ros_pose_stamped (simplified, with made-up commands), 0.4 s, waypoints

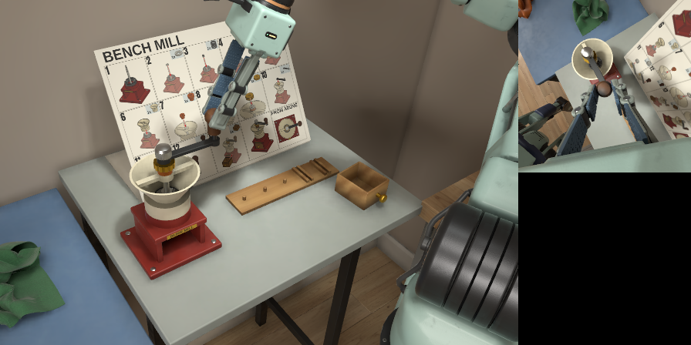R 454 -185 247, 28 32 -91, 75 -66 0, 28. Base. Camera 82 413 679, 34 -71 -62, -88 -47 5
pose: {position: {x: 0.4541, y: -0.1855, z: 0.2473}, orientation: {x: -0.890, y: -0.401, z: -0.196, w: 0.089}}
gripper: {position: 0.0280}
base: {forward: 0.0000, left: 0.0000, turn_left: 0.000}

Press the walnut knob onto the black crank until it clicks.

pose: {position: {x: 0.4540, y: -0.1854, z: 0.2350}, orientation: {x: -0.891, y: -0.401, z: -0.193, w: 0.086}}
gripper: {position: 0.0207}
